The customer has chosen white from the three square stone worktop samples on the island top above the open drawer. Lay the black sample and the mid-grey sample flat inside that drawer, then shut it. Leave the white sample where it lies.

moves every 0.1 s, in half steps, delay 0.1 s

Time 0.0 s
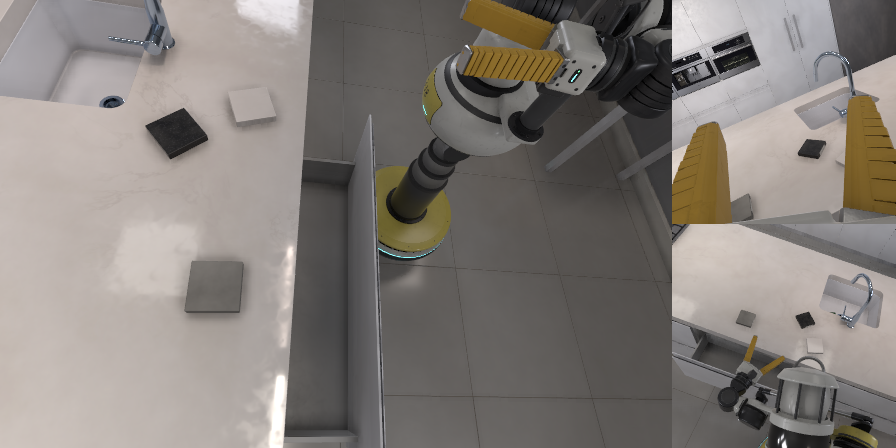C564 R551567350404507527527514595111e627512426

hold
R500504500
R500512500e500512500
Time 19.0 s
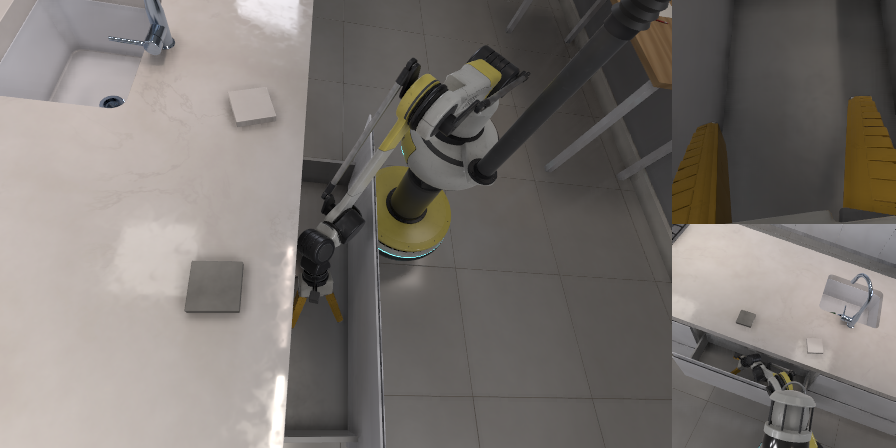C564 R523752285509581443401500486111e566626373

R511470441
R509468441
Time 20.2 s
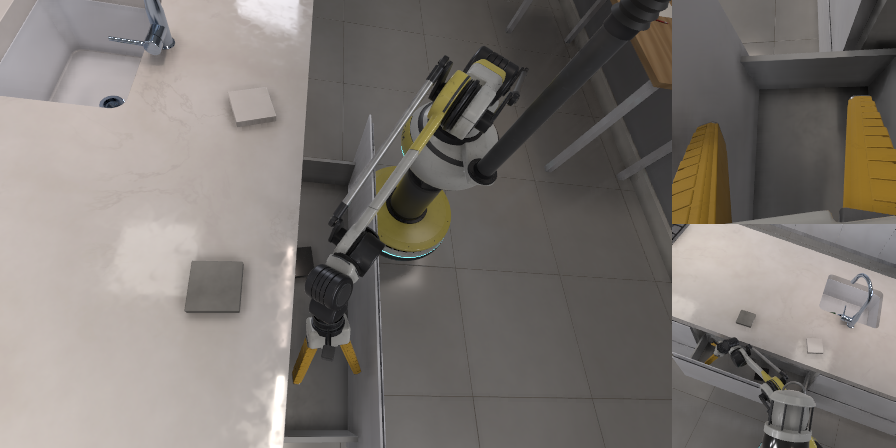C564 R526711252509581441401500485111e579613369

R505394537494500500500
R506400549
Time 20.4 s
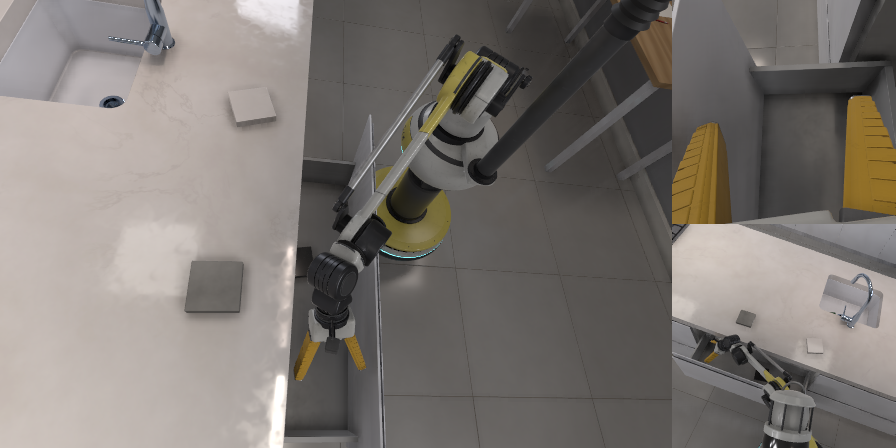C564 R527702254509580440401500485111e580609371

R508406557496500500500
R507410563496500500500
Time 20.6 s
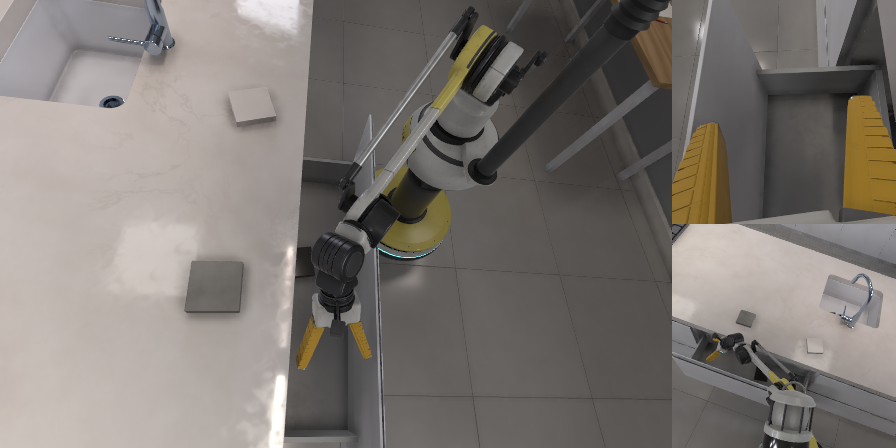C564 R528692259509579439401500486111e582600376

R503414566496500500500
R498414570
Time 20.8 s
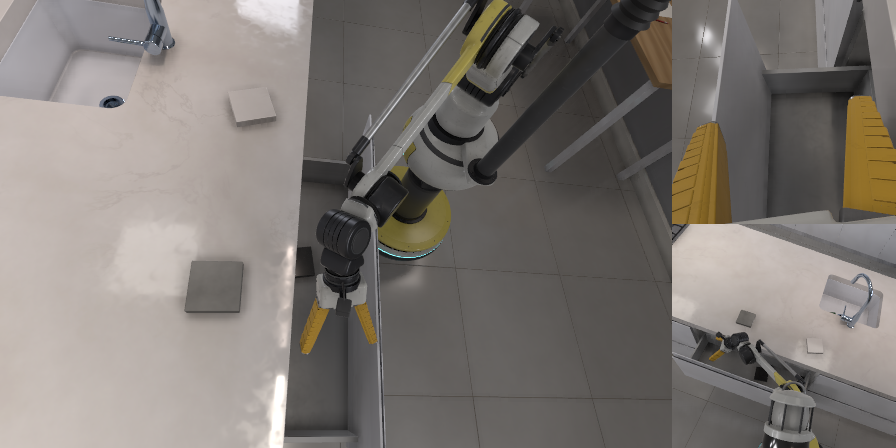C564 R528680268508578438401499486111e587588386

R492416570496500498500
R477424568
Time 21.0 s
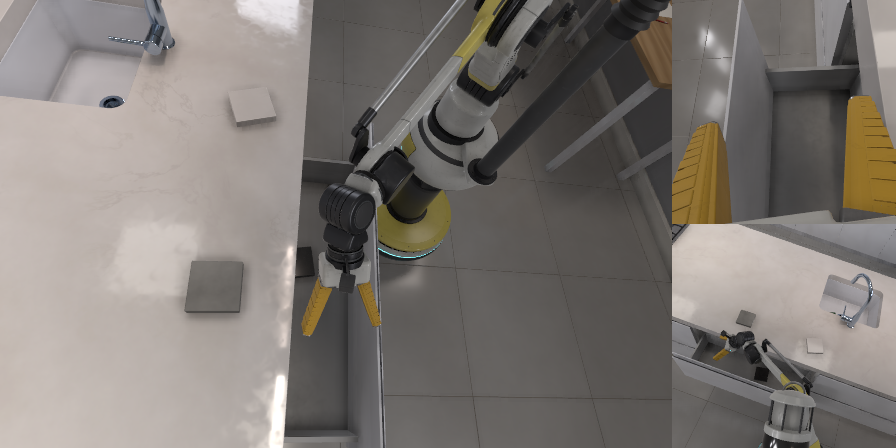C564 R528673274509578438401500486111e589585389

R444448554498502500500
R413472537498504500500
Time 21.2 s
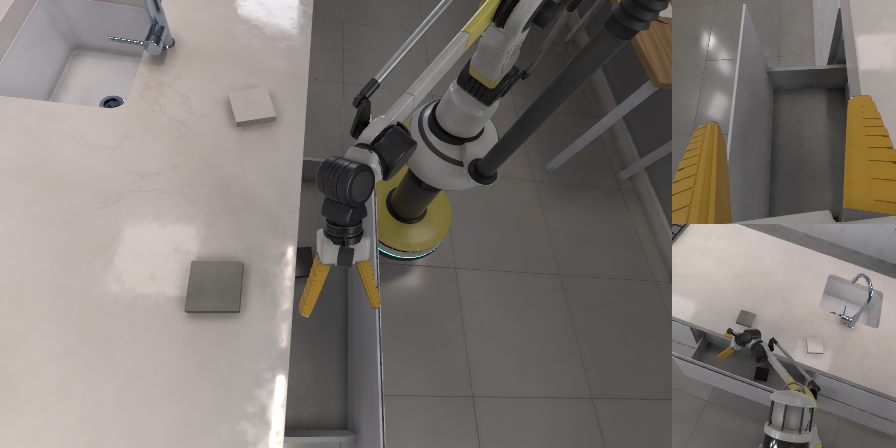C564 R525665281509577437401500486111e591580395

R394490524498506498500
R388498517498506498500
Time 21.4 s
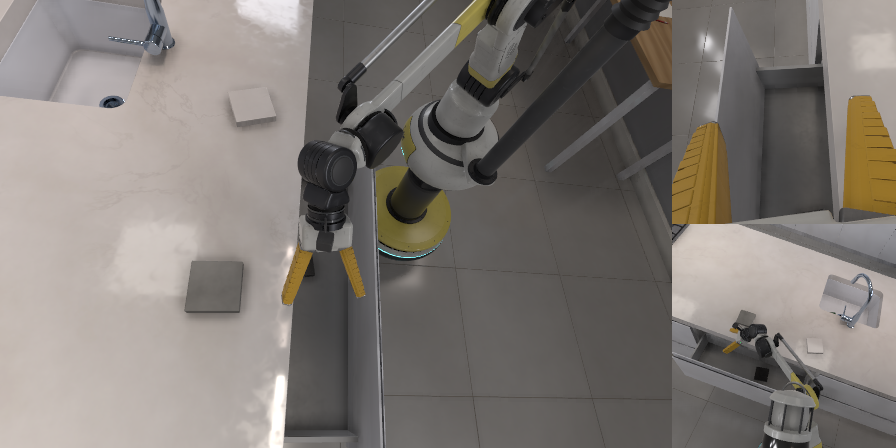C564 R515663284508576436401500488111e588580397

R388502515498506500500
R388504515498508502500
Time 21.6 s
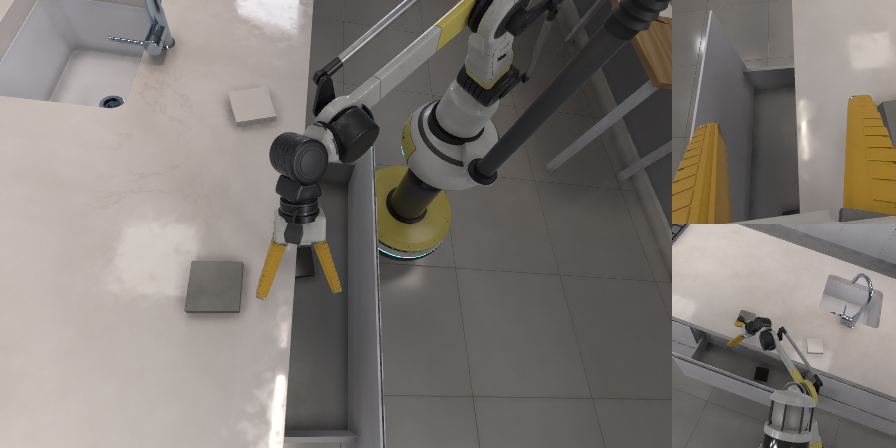C564 R503663286507576436401501490111e582584396

R391502513496508502500
R393502514496508502500
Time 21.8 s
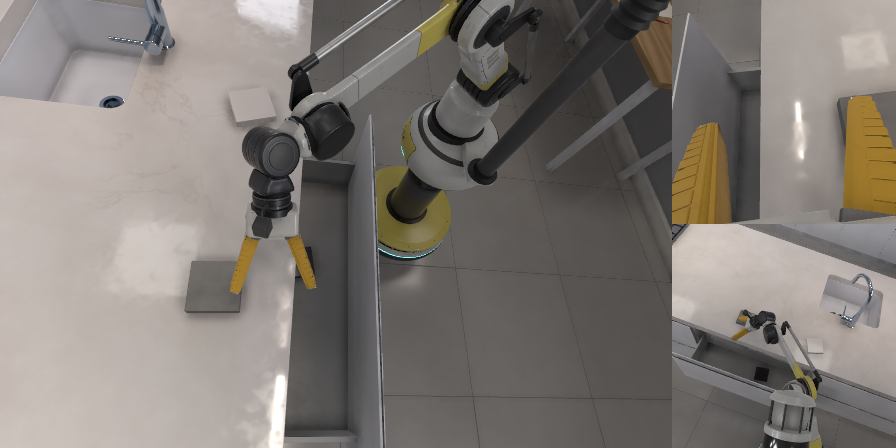C564 R492663288505576435400500492111e576589395

R391504513498508502500
R401502512498506502500
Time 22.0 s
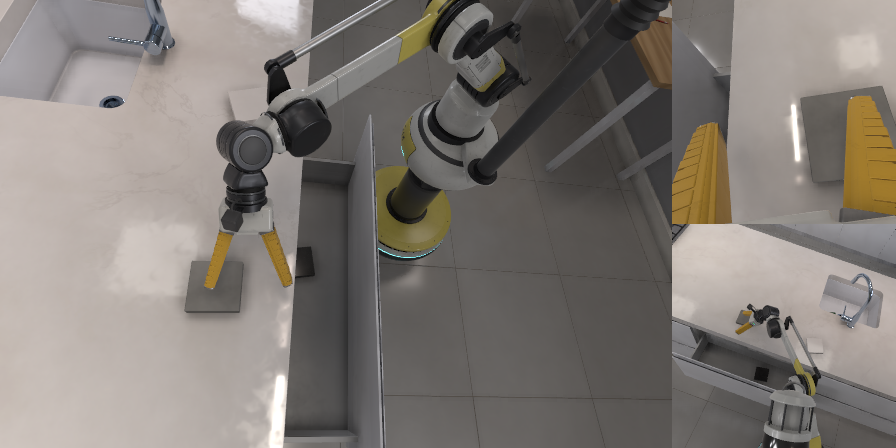C564 R477663290503575434400500495111e566599394

R423502510498506502500
R445502508
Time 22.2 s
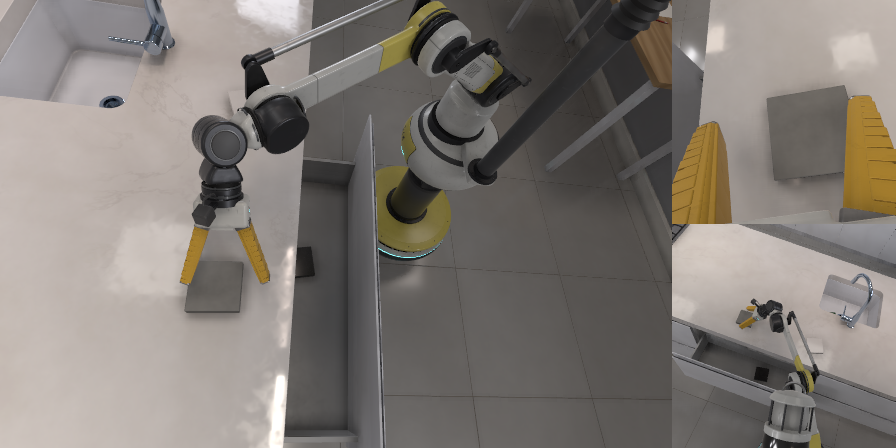C564 R470664291503575434400500496111e563604393

R476500502
hold
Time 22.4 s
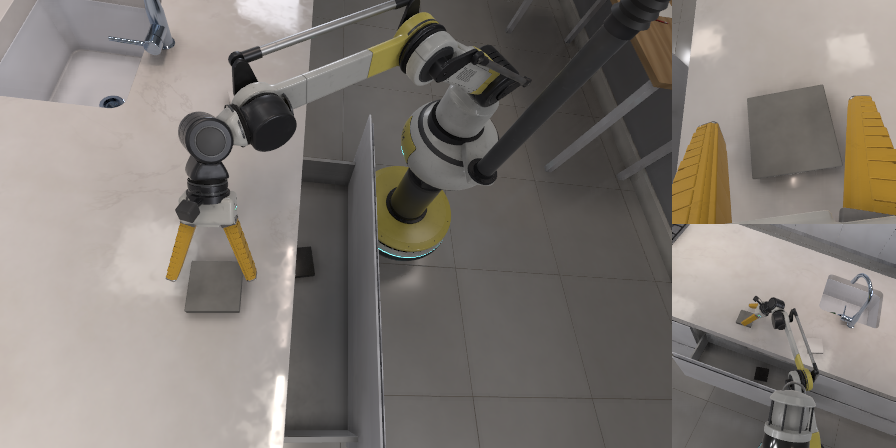C564 R465664291502575434400500497111e559610393

R500500500
hold
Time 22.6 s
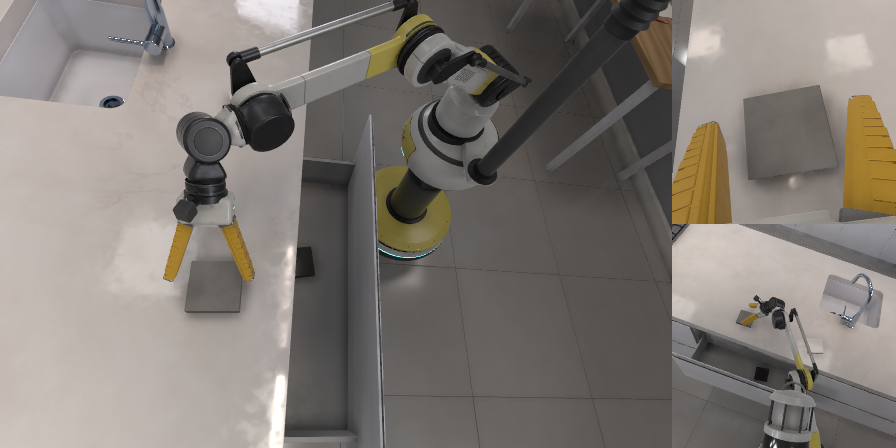C564 R465664291501575433400500498111e559610393

R500506498
R501522488
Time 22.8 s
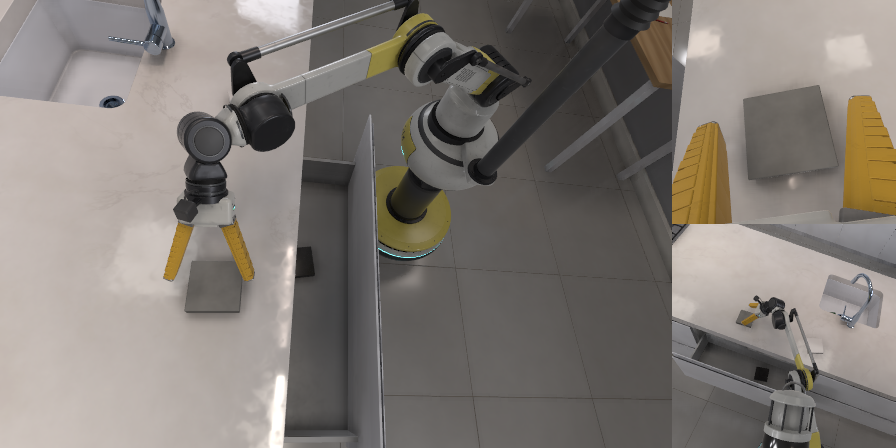C564 R465664291501574433400500498111e559610393

R504536478
R504540476
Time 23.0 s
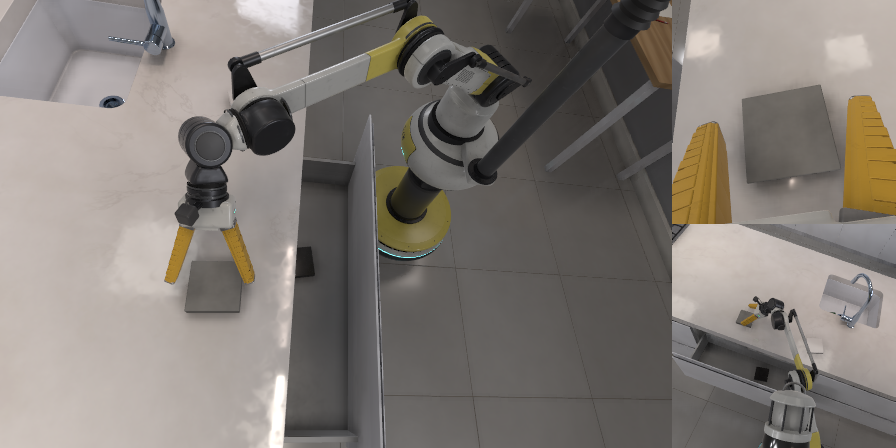C564 R465667290501574433400500498111e559611392

R503534482
R501530484
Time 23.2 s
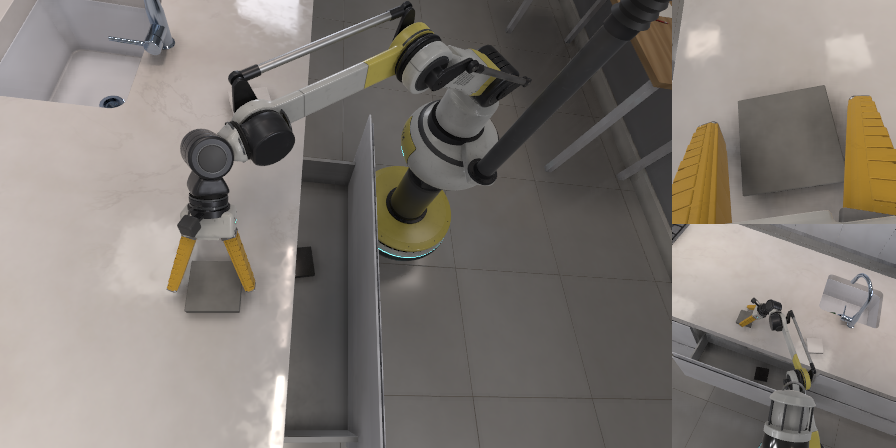C564 R466671287501574433400500498111e558613391

R499524486
R501512492
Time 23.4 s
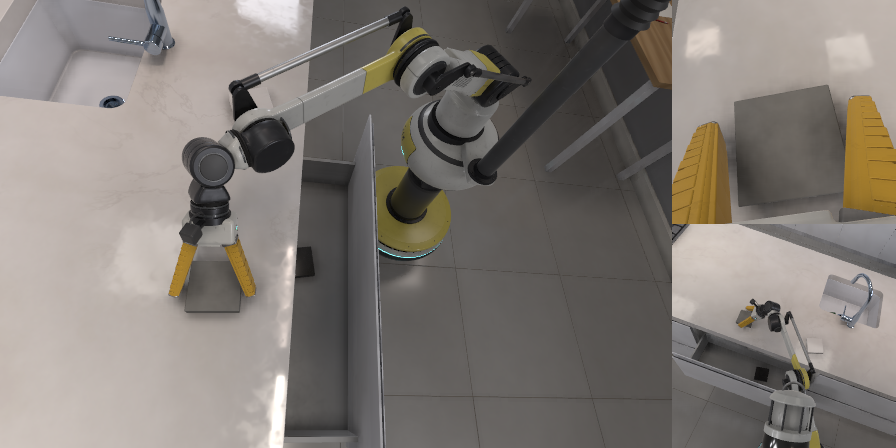C564 R466674286501574433400500498111e558615390

R500504498
hold
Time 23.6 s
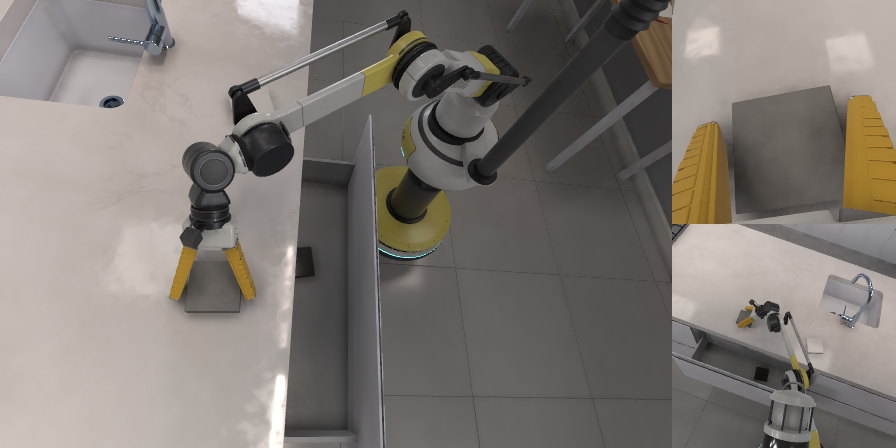C564 R466675285501574433400500498111e557616389

R498500500500502498474
hold
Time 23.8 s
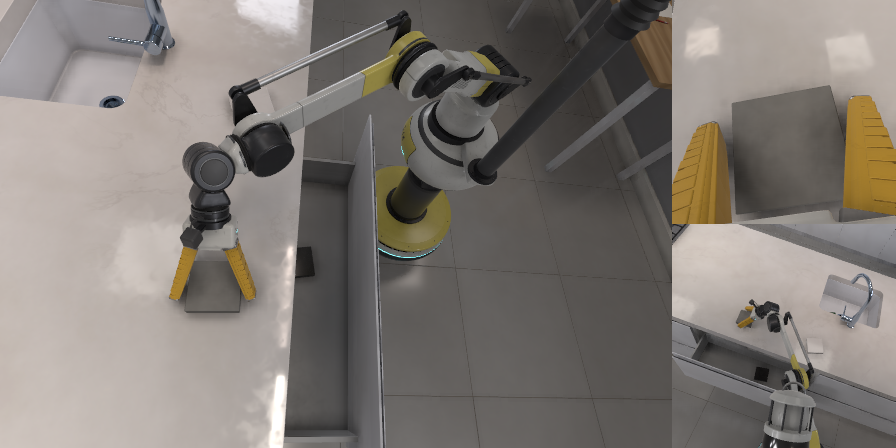C564 R466675285501574433400500498111e557616389

R500500502500500500500
hold
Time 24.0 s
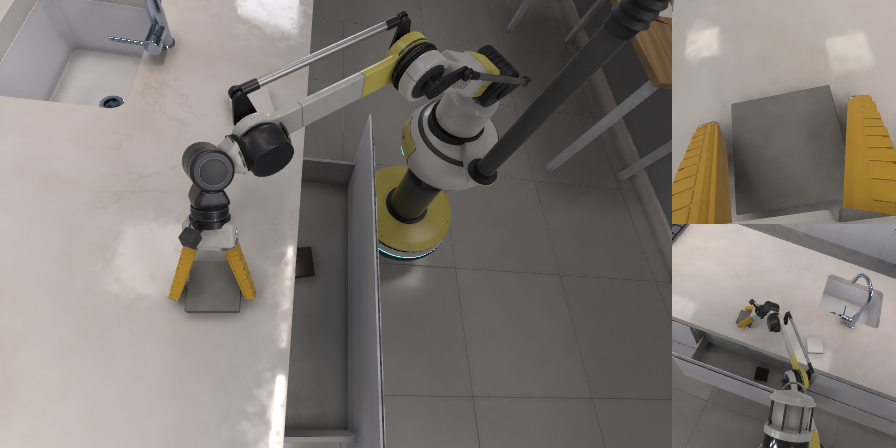C564 R466675285501574433400500499110e557616389

hold
hold
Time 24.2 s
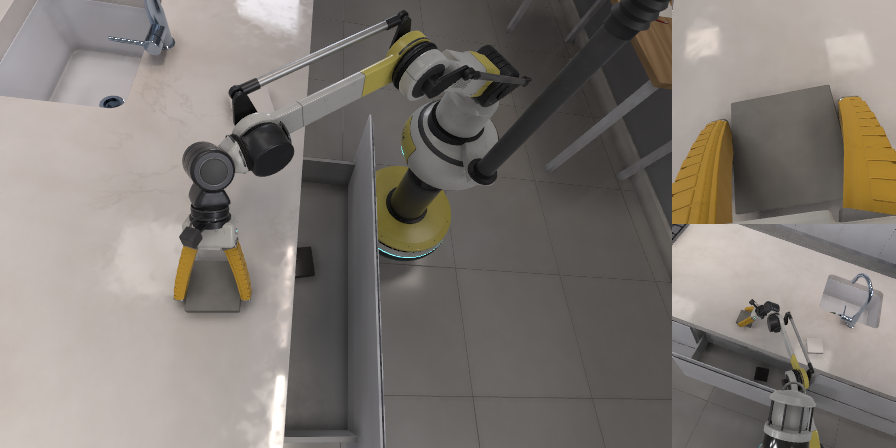C564 R466675285501574433400500498096e557616389

R502494500
R506476504
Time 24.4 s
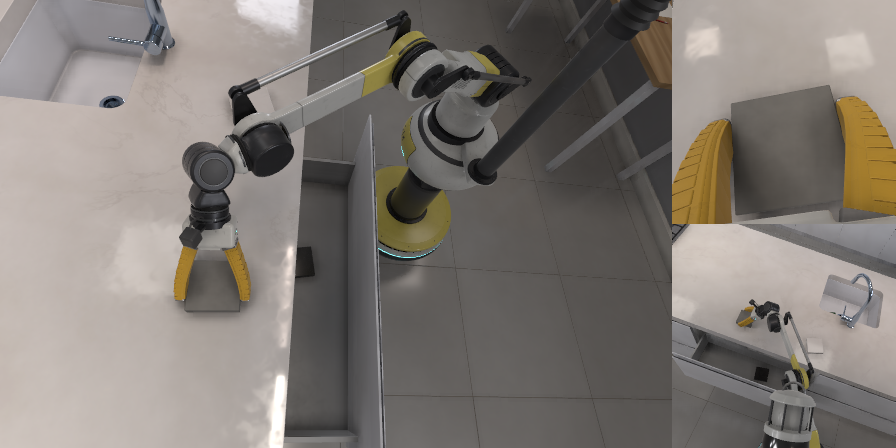C564 R466675285501574433400500498096e557616389

R515456507
R529448510
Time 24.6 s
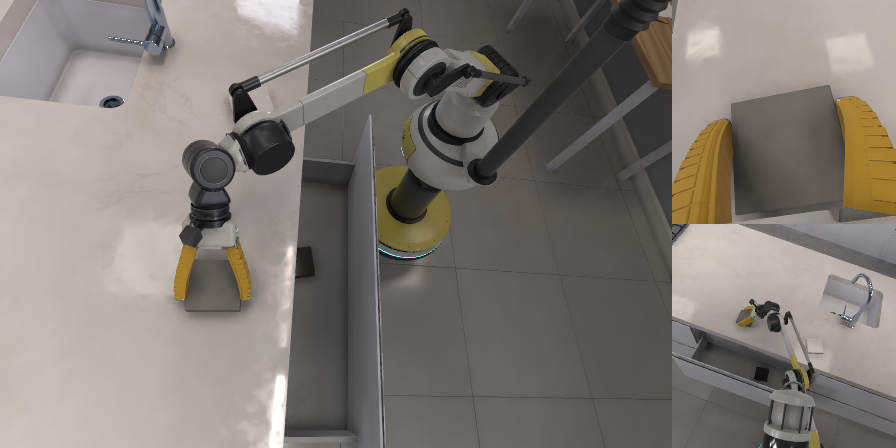C564 R466673286501574433400500498096e558615390

R546454506500498500500
R564470499500496500500
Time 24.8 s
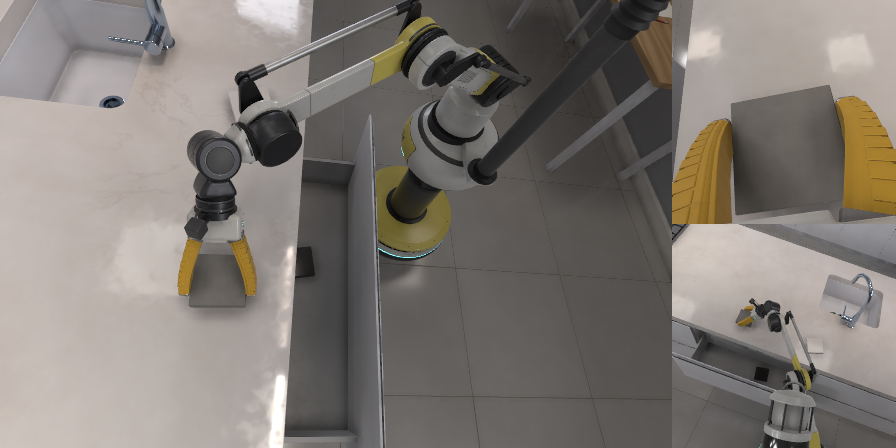C564 R470667286501574433400500498096e560610391

R581484492500494500500
R595492489502492500500
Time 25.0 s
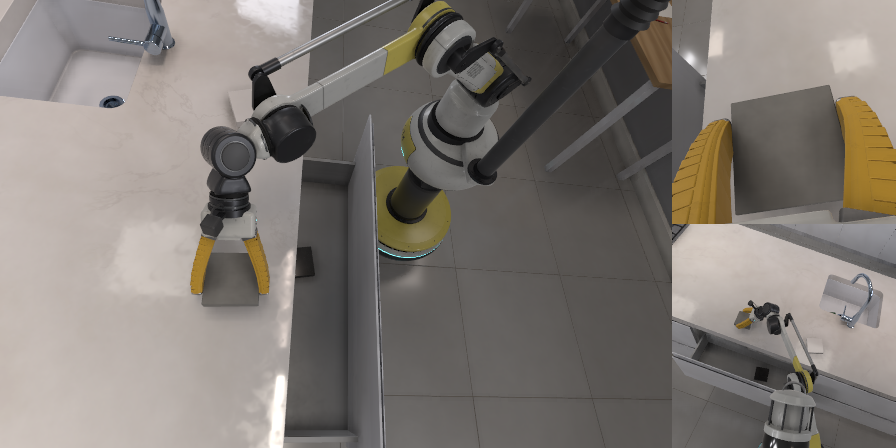C564 R480665285502574432400499496096e568599393

R601494488502492498500
R607494486502492498500
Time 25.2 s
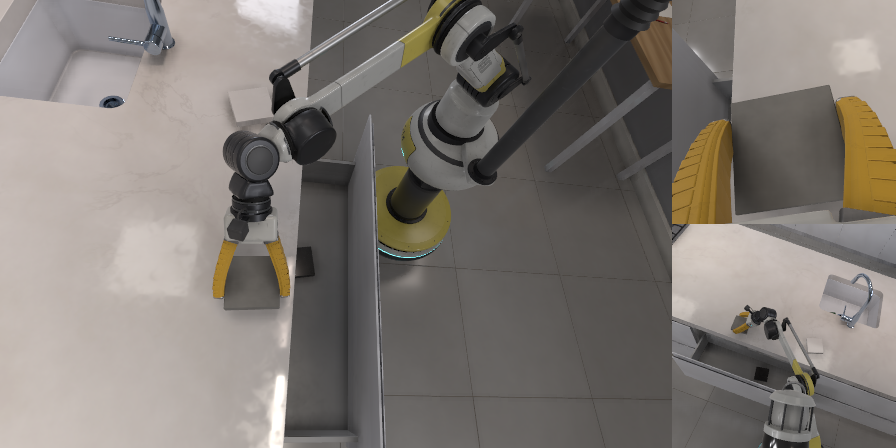C564 R487665285503574433400499494096e570596393

R607494488502494498500
R609494489502494500500
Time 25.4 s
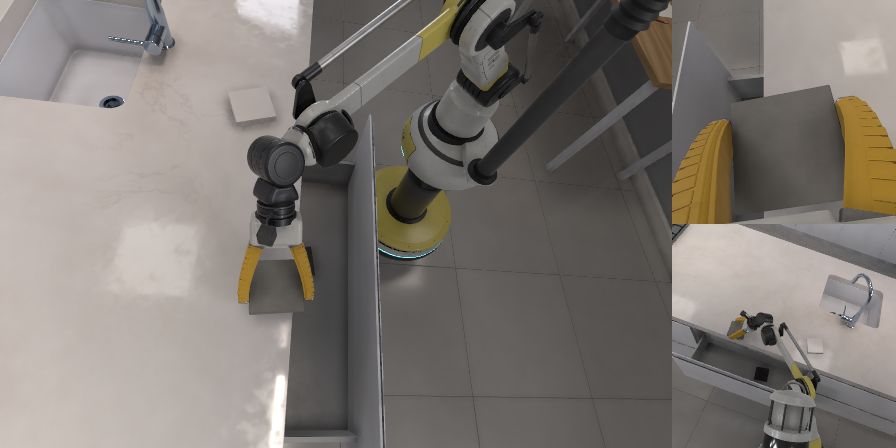C564 R501664283505574433400500492096e579587395

R605494488500492500500
R597496488500492498500
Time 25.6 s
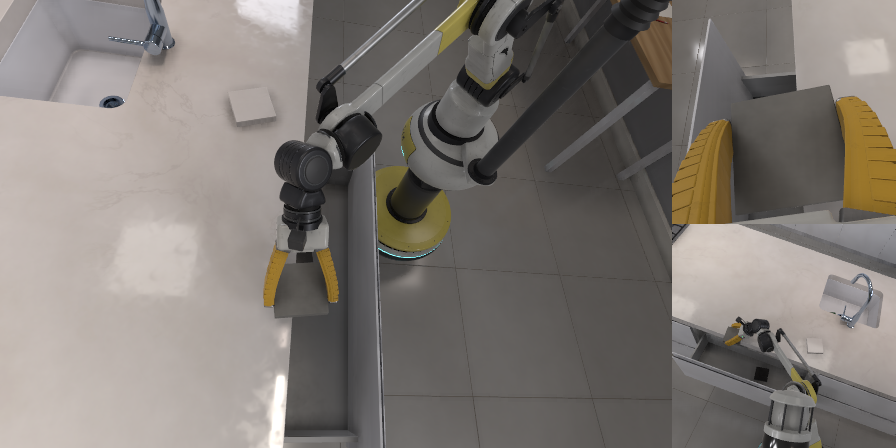C564 R510664282506574433400499490096e582585395

R583496491502494498500
R565496493
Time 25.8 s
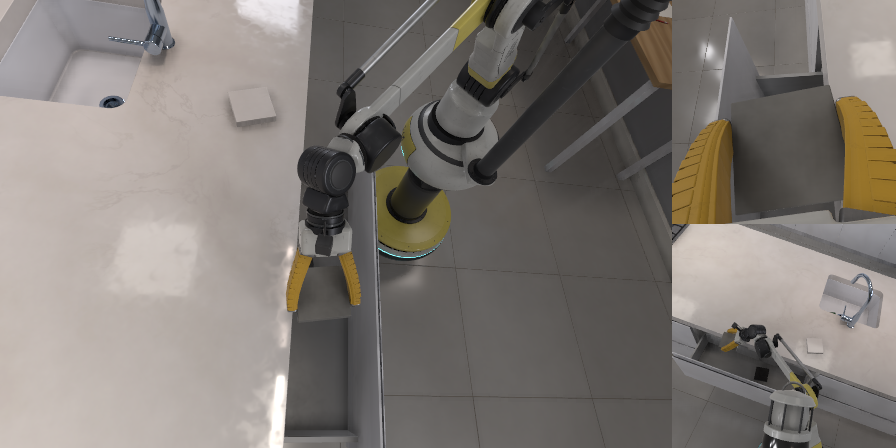C564 R522664280508574433401500488096e590580397

R544496495500496500500
R522498498
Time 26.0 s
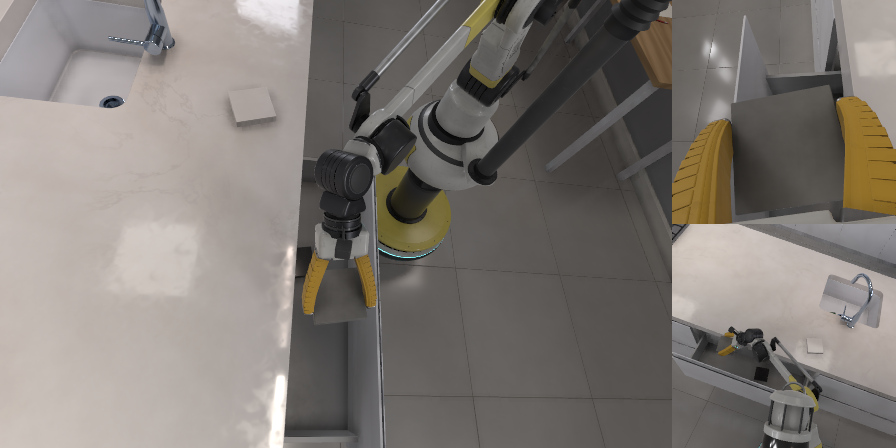C564 R527664279509574434401500487096e592578397

hold
hold
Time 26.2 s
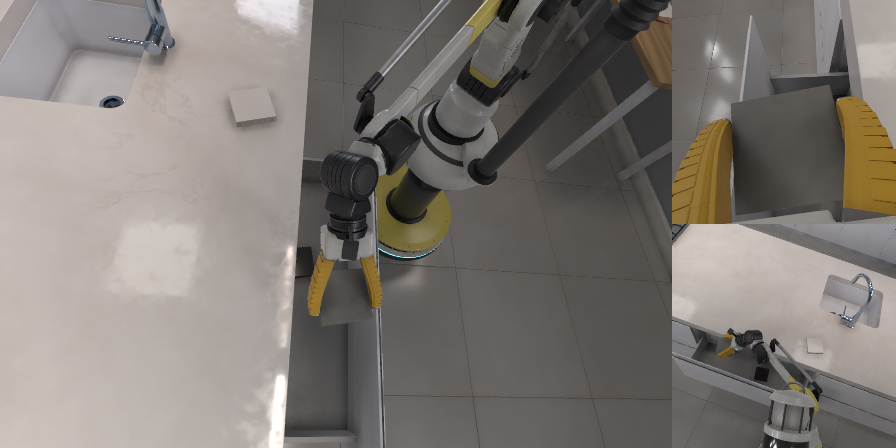C564 R528664279509574433401500486096e592578397

hold
R501518488502500500500
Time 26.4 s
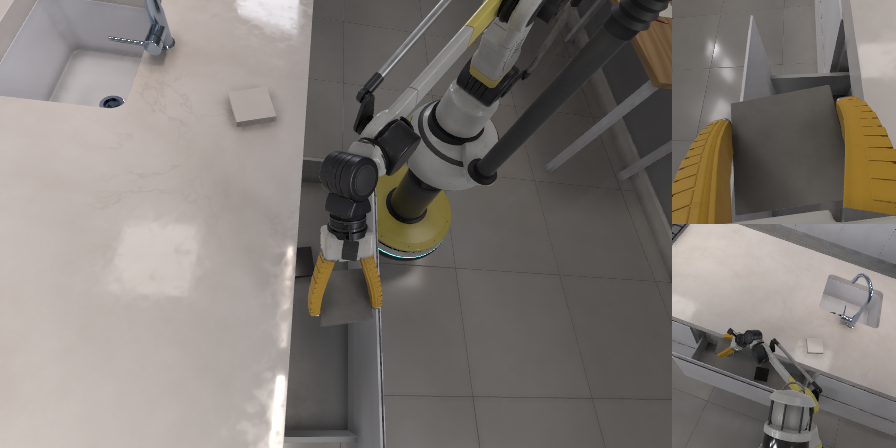C564 R528664279509574433401500486096e592578397

R502544474504500500500
R503570458504500500500
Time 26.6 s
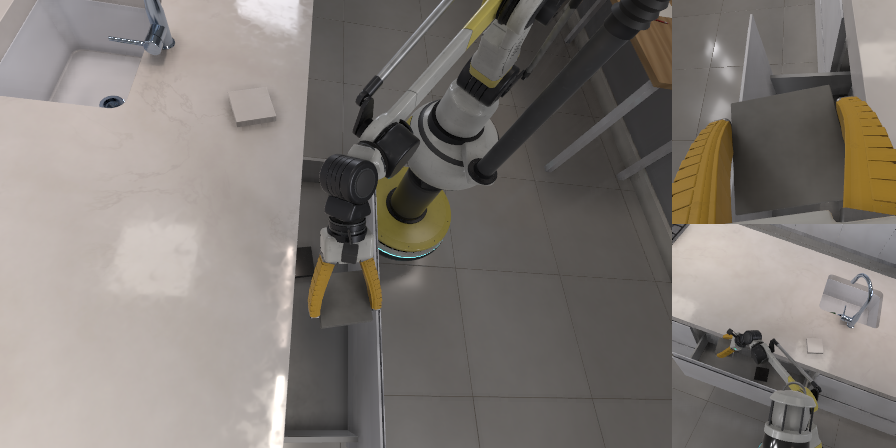C564 R528667277509574434401500486096e592579396

R502582454504500500500
R500592452506500500500
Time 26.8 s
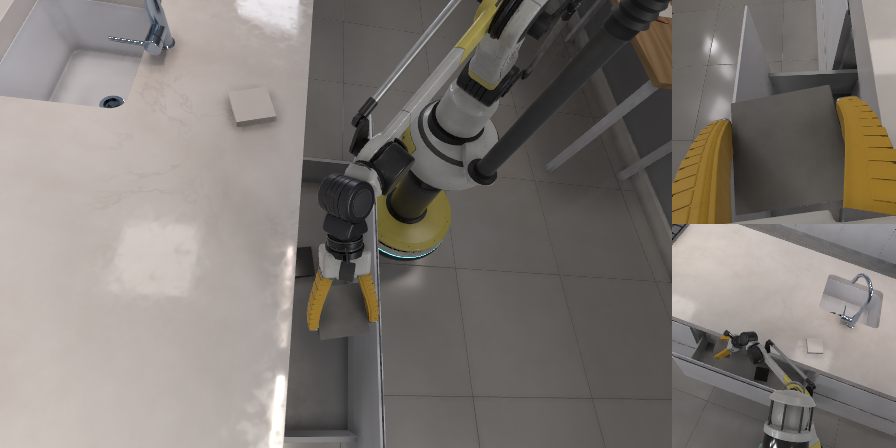C564 R528677271510575435401500486096e588585389

R496596452
R493598455506500502500
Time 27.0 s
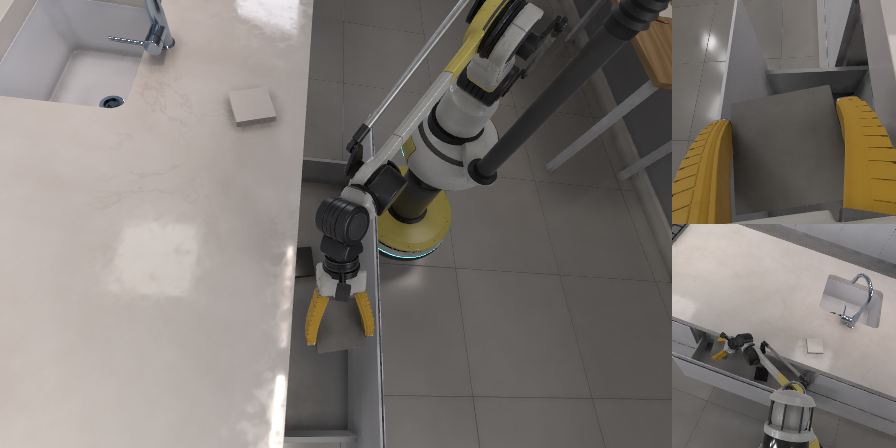C564 R528688266510577436401501486096e584592383

R493596461506500502500
R494600469506502502500
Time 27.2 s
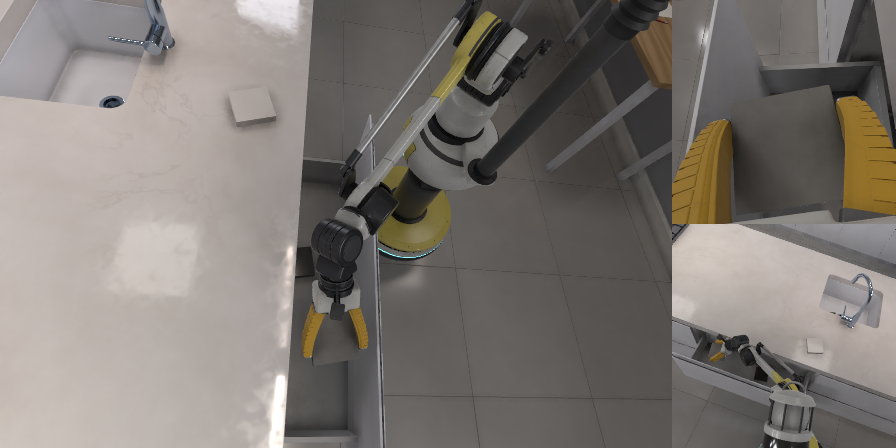C564 R527696262509577437401500485096e583596380

R494604475506502500500
R497602488506500500500
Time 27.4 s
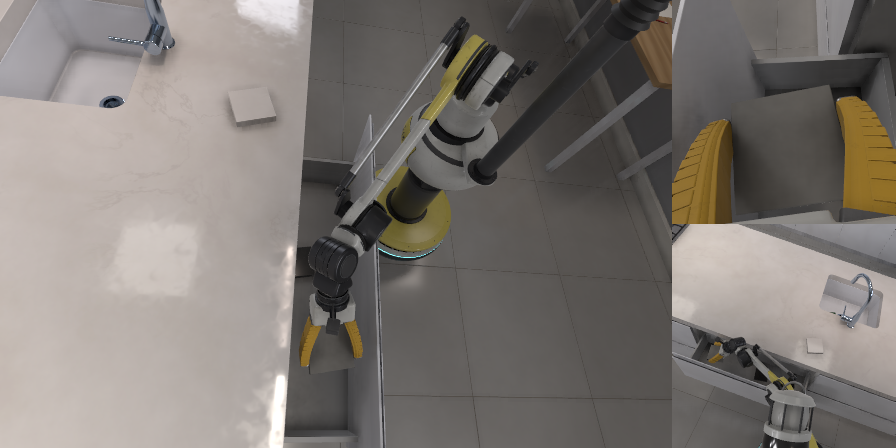C564 R526710258509579439401500486096e579607373

R500604498506500500500
R501602512506500502500
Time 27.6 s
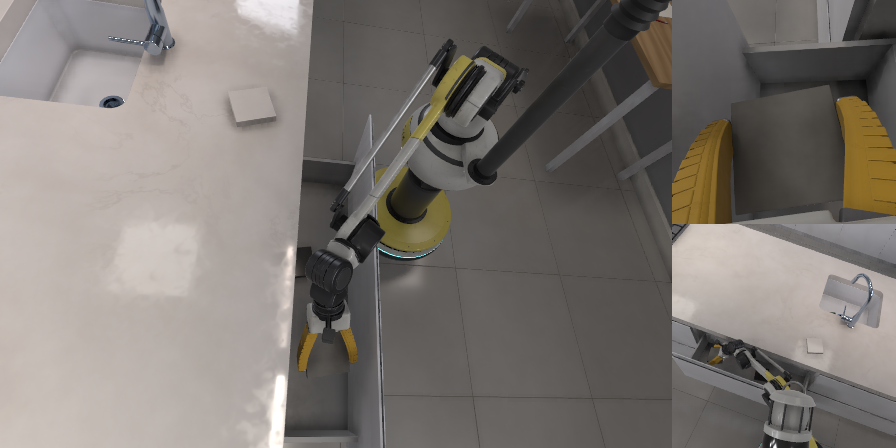C564 R526718258509580440401500486096e578611371

R500596524
R497578536
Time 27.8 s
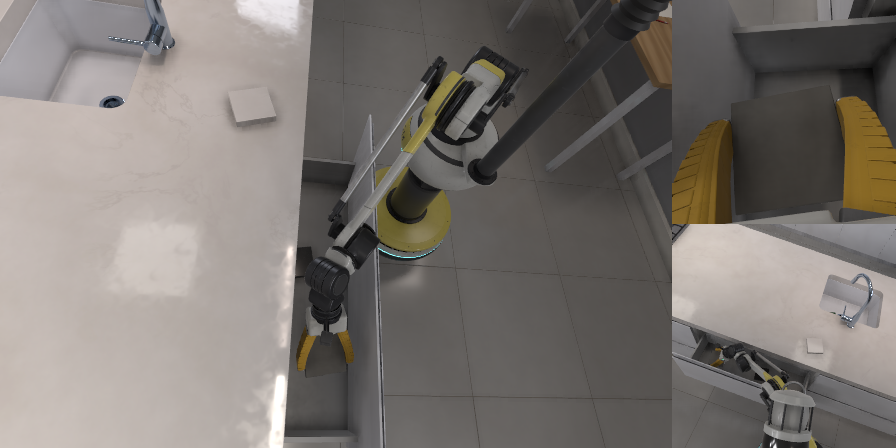C564 R527730259508580441401500486096e576618368

R495566542
R493554542
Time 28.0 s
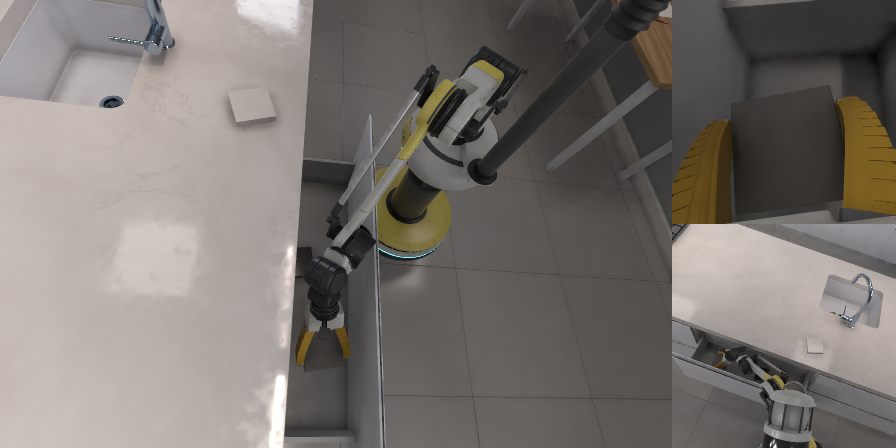C564 R526740264508580441401500486096e573624367

R492550546
R490548551
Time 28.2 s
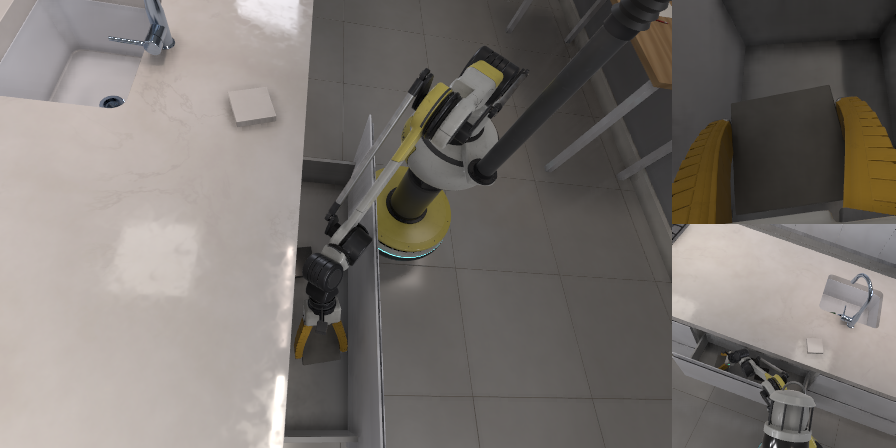C564 R525744268508580441401500486096e572625368

R489548557
R487552567
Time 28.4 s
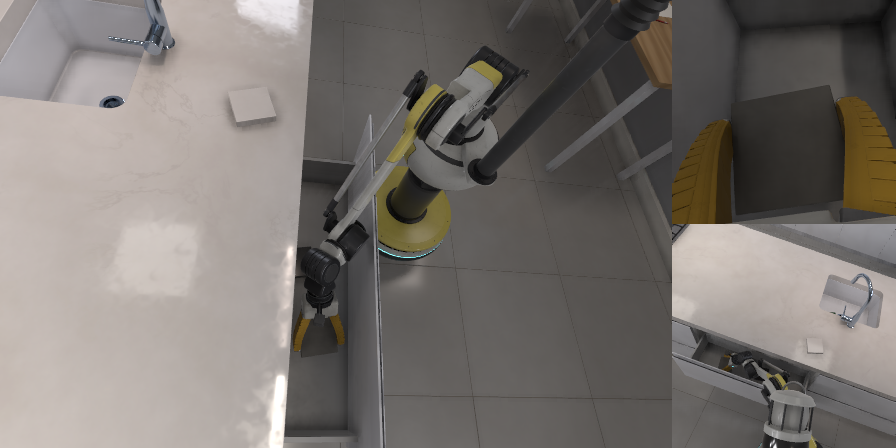C564 R525749273508581441401499486096e570627368

R488554573
R490554581
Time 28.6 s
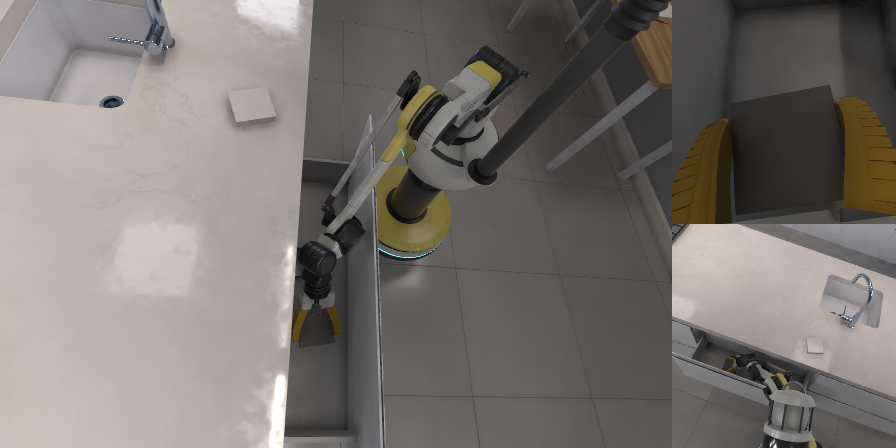C564 R523755280508580441401499486096e568630370

R494552582
R496548580
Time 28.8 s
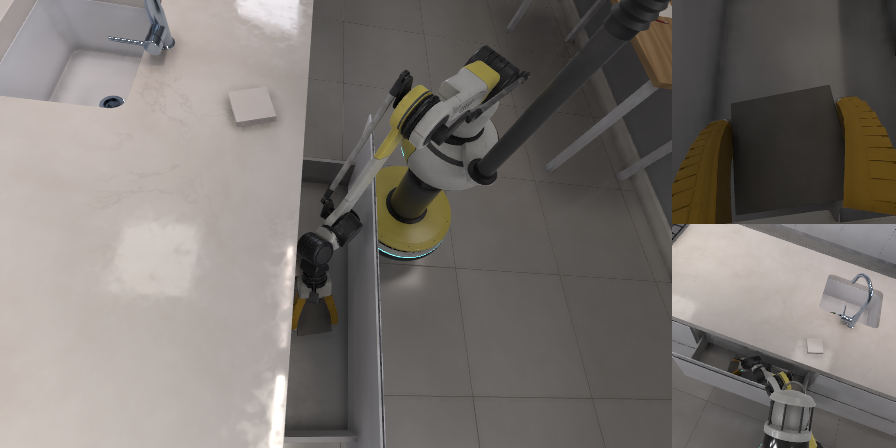C564 R522763291508580441401499486096e563633373

R498546574
R500542552
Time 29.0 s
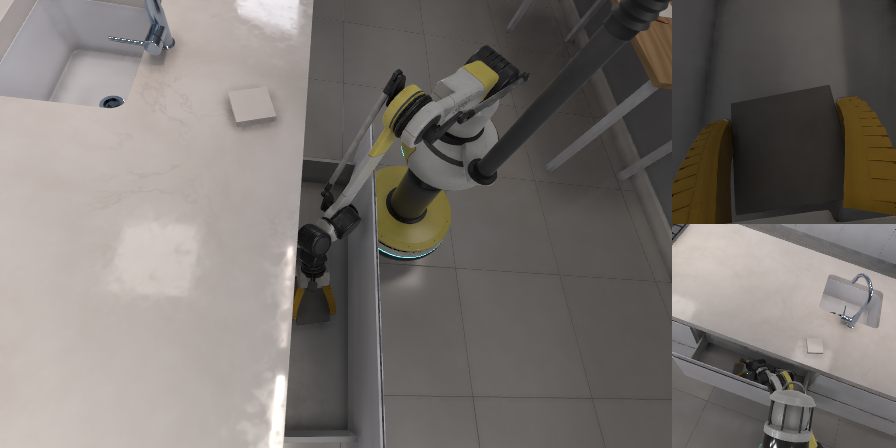C564 R522767297508580441401499486096e561635374

R499538532
R499528514
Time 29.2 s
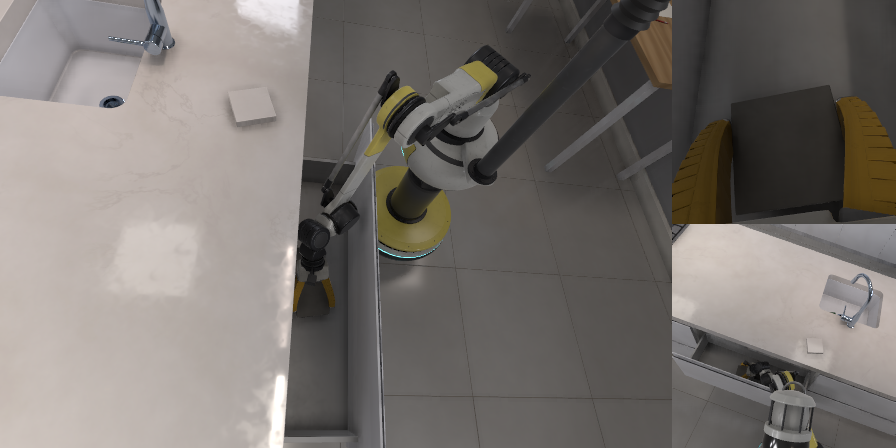C564 R522772302508580441401500486096e559638376

R500520506
R500516500
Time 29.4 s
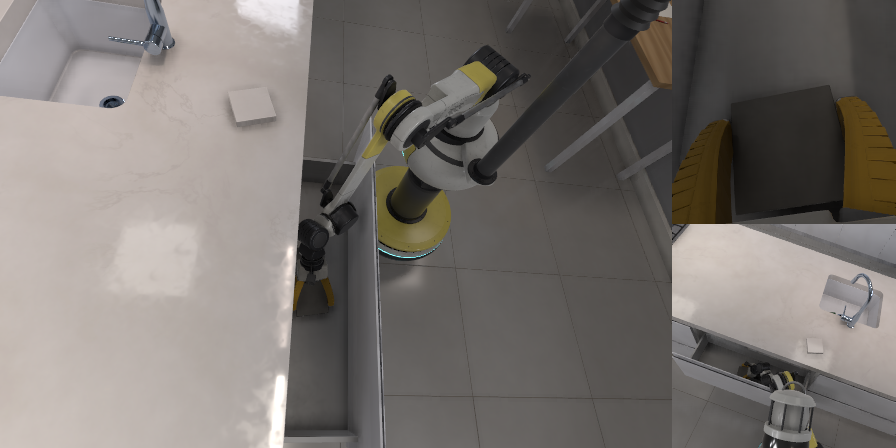C564 R522775303508581442401500486096e558641376

R500514500
hold
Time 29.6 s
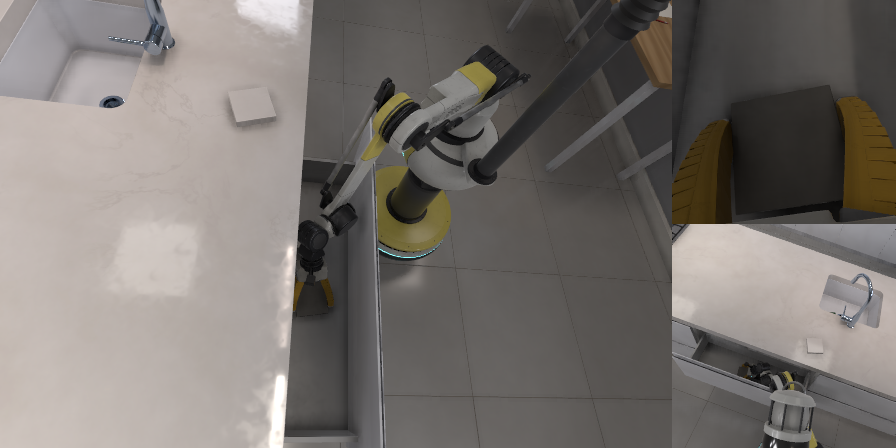C564 R522777303508581442401500486096e558643376

hold
hold
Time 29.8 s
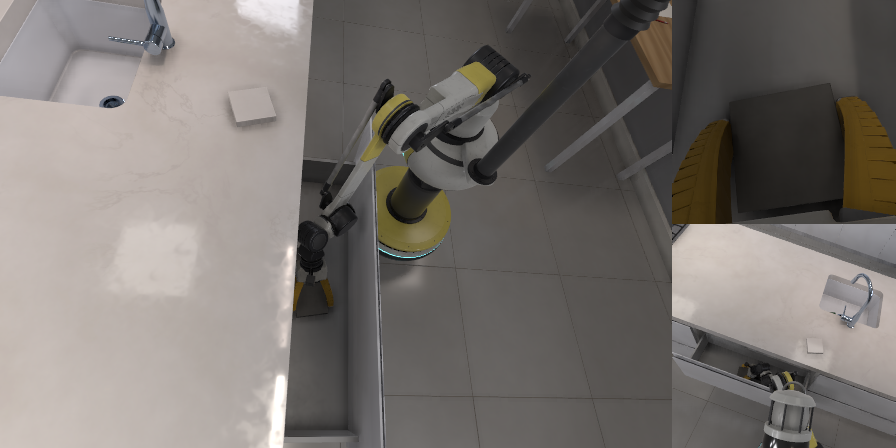C564 R522777303508581442401500486096e558643376

R502502500500500500514
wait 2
R500502500
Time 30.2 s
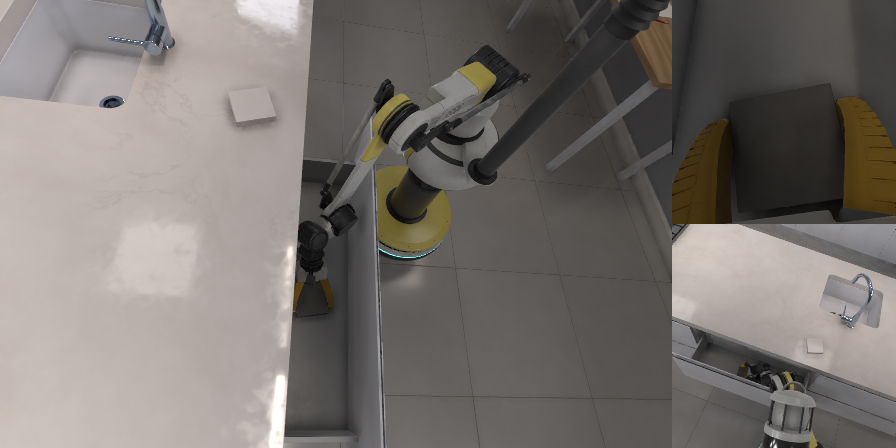C564 R522777303508581442401500486101e558643376

hold
hold
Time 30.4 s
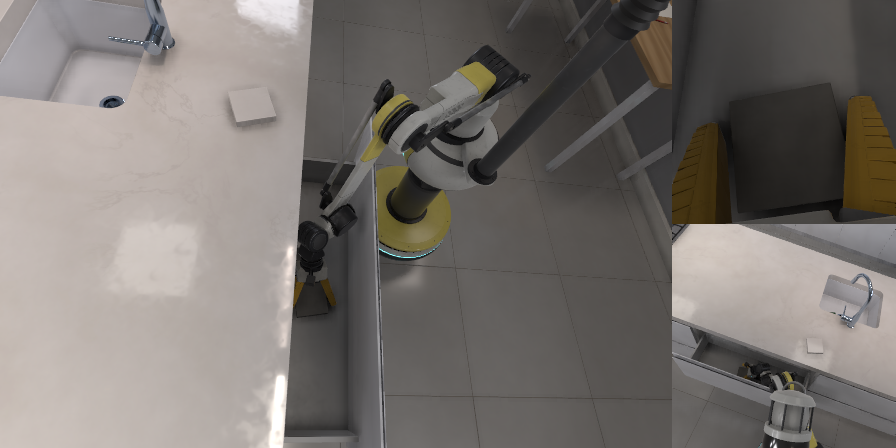C564 R522777303508581442401500486111e558643376

R500496498
R500476496
